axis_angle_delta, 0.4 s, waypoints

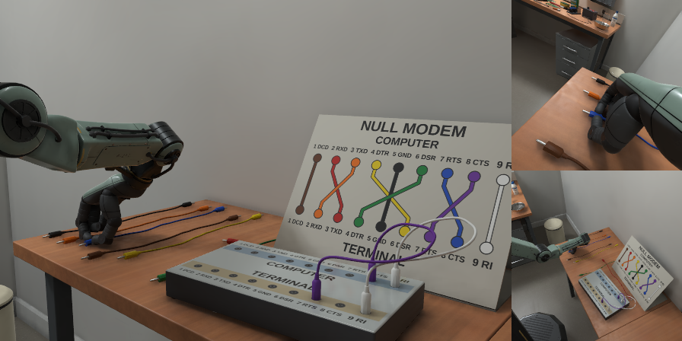R 581 -237 -2, -18 22 -96, 76 65 1, 0, tips 22 43 127, 25 67 130, 8 53 81, -13 49 72. Base. Camera -465 -399 326, 97 -17 -17, -17 -99 0

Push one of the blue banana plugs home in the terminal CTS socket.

position: -1.1 0.1 3.2; rotation: -0.82 0.03 -0.57 6.6; gripper: 0.0; thumb: 0.1 0.8 -0.3; index: 0.1 -0.8 -0.4; middle: 0.0 0.1 -0.4; ring: 0.0 0.1 -0.4
base: 0.0 0.0 0.0
